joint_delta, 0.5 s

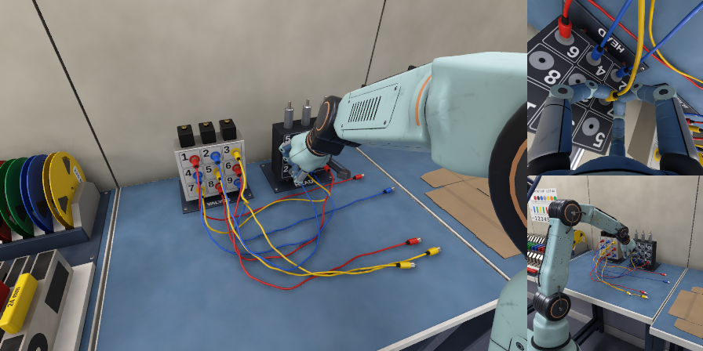R joints 10 2 104 21 23 -124, 572 -65 98, 64 1 -77, -13 99 -10, 8, tips 0 -16 134, 9 7 130, -2 8 130. Torso joints 107. Base. Head -18 38. Camera 73 182 488, 75 -24 -61, -31 -95 0

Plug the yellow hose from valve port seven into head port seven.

R492523466484503517506t500526478i475484475m517482476 B500500500
